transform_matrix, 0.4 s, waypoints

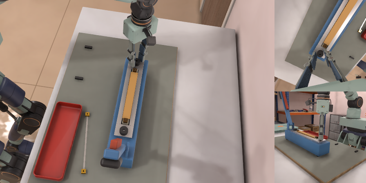R 593 150 129, 0 -1 -100, -70 -72 1, 31. Base. Camera 635 -595 988, -2 58 -82, 99 14 7
matrix: 0.717 -0.698 -0.001 0.593 -0.698 -0.717 -0.008 0.150 0.005 0.006 -1.000 0.129; gripper: 0.031
base: 0.000 0.000 0.000

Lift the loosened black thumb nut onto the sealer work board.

matrix: -0.086 -0.996 -0.006 0.593 -0.996 0.086 -0.004 0.150 0.005 0.006 -1.000 0.133
